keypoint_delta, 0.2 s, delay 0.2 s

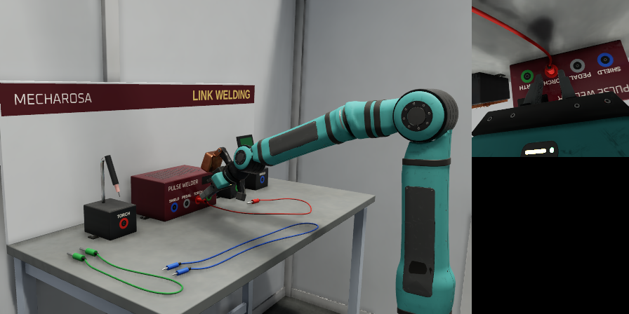R -91 387 1460, -63 64 44, -57 0 -82, 31. Base. Camera 452, 0 17 99, 100 -2 0

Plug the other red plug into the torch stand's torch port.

R561484537473499472491499462 B500500500
